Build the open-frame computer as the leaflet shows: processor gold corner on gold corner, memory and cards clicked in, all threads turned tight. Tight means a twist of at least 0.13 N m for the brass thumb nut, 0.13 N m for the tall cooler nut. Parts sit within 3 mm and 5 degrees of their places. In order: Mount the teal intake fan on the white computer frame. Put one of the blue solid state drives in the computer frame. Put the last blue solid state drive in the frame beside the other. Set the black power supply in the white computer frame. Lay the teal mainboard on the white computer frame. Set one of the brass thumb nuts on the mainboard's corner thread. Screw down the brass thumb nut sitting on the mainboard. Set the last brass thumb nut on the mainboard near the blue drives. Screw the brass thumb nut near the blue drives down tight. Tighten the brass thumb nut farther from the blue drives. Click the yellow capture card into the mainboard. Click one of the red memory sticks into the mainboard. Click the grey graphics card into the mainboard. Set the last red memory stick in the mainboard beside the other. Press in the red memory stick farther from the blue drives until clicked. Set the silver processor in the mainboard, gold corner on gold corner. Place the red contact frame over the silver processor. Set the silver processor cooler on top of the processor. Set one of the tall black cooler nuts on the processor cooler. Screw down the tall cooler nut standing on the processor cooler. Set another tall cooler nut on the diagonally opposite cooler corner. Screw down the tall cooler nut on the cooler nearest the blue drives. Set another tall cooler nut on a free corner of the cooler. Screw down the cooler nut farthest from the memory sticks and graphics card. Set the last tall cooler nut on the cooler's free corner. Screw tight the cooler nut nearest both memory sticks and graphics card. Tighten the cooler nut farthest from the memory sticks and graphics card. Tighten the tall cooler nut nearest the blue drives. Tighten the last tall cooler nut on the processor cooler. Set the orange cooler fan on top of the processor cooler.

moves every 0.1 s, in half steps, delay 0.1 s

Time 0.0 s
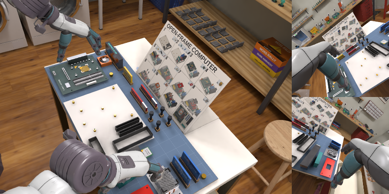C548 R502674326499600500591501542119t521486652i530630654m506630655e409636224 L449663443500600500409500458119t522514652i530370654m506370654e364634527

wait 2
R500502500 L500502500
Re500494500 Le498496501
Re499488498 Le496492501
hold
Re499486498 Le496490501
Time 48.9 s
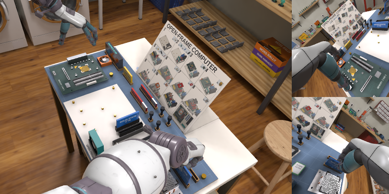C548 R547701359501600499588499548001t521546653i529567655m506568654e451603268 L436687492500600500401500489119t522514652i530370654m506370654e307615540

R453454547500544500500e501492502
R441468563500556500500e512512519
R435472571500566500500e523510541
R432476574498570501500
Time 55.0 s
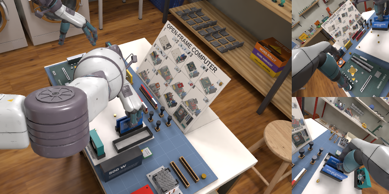C548 R502706403506600494552492415001t521546653i529567654m506568654e465608328 L436687492500600500401500489119t522514652i530370654m506370654e307615540

R500492500
R500482500
R500474500
R500478500
R500486500
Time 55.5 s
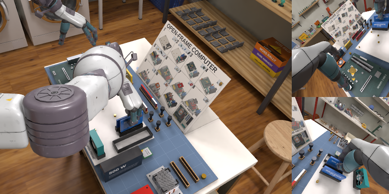C548 R502703404506600494552492415001t521546653i529567654m506568654e465606327 L436687492500600500401500489119t522514652i530370654m506370654e307615540

hold
hold
hold
hold
hold
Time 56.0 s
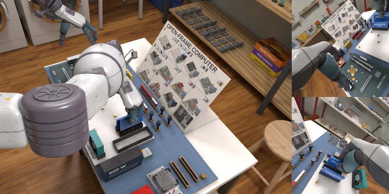C548 R502701404505600494552492415001t521546653i529567654m506568654e465605327 L436687492500600500401500489119t522514652i530370654m506370654e307615540

R501502502499502504500
R500506506498504509500
R500508508499506511500
R502510508498504509500
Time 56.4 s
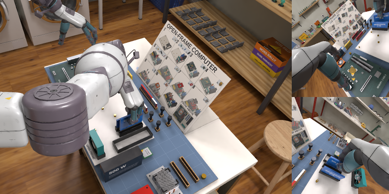C548 R502702405500600493550494414001t521546653i529567654m506568654e465606329 L436687492500600501401500489119t522514652i530370654m506370654e307615540

R503510503498502507500
R500510500499502502500
R502508501
R503506503
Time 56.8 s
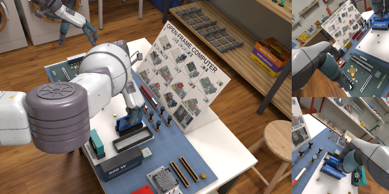C548 R502704405497600492549495413001t521546653i529567654m506568654e465608330 L436687492500600501401500489119t522514652i530370654m506370654e307615540

R502504501501500498500
R500506500505500494500
R497508497506500492500
R493508496505500490500
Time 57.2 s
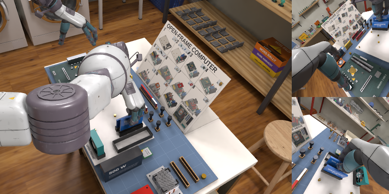C548 R502705405500600494549495413001t521546653i529567654m506568654e465609330 L436687493500600500401500489119t522514652i530370654m506370654e307615540

R495508497
R498510499m501492496
R500516500
R499520498
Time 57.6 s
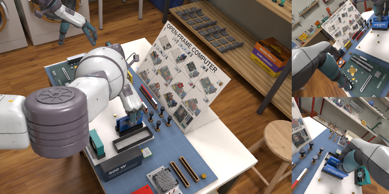C548 R502706405504600497548495413001t521546653i529566654m506568654e465609328 L435687492500600500401500489119t522514652i530370654m506370654e307615540

R499524498
R499528498
R502502501500500500500
hold
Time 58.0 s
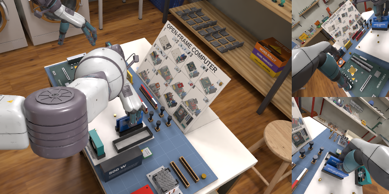C548 R502707405504600497549495413001t521546653i529566654m506568654e465609328 L435688492500600500401500489119t522514652i530370654m506370654e307615540

hold
hold
hold
hold
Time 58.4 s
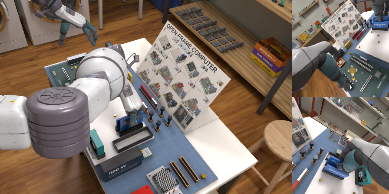C548 R502707405504600497548495413001t521545653i529566654m506568654e465609328 L436687492500600500401500489119t522514652i530370654m506370654e307615540

hold
R498504499
R498508499
R498510499
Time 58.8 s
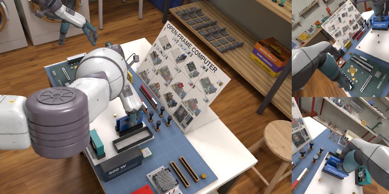C548 R502707405504600497548495413001t521545653i529566654m506568654e465609328 L436687492500600500401500489119t522514652i530370654m506370654e307615540

R498514501499500502500
R500518500
R499522498
R498526499500498500500
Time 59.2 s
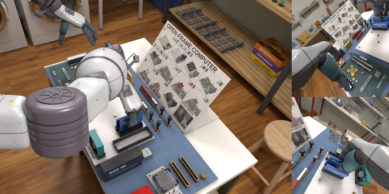C548 R502707405504600496548495413001t521546653i529566654m506568654e465610329 L435687492500600501401500489119t522514652i530370654m506370654e307615540

R502502501500500500500
R502500499
hold
hold
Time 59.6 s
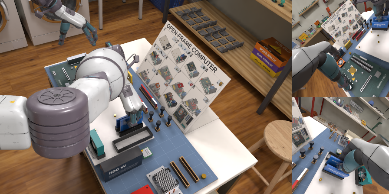C548 R502707405504600496548495413001t521545653i529566654m506568654e465610329 L436687492500600500401500489119t522514652i530370654m506370654e307615540

hold
hold
R499504498
R498506499
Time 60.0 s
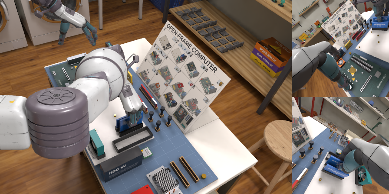C548 R502707405504600496548495413001t521545653i529566654m506568654e465610329 L436687492500600500401500489119t522514652i530370654m506370654e307615540

R498508499
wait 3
R500510500
R500514500
R500518500
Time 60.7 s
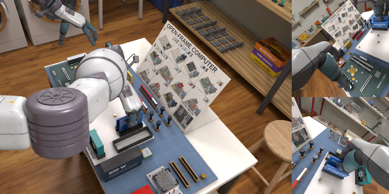C548 R502707405504600497548495413001t521545653i529566654m506568654e465610329 L435687492500600501401500489119t522514652i530370654m506370654e307615540

R500520500
R502524499
R502526499
R502526499
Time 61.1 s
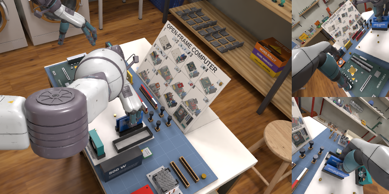C548 R502708405504600497548495413001t520546653i529566654m506568654e465611329 L435687492500600501401500489119t522514652i530370654m506370654e307615540

hold
hold
hold
R498500501
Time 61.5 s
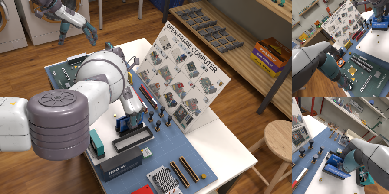C548 R502710405504600497548495413000t520546653i529566654m506568654e465611329 L436687492500600501401500489119t522514652i530370654m506370654e307615540

R500490500
R500478500500498500500
R500470500
R498470501
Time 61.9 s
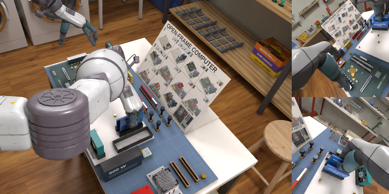C548 R502707405504600497549495413001t520546653i529567654m506568654e466610328 L436687493500600500401500489119t522514652i530370654m506370654e307615540

R498476501
R500486500
hold
hold
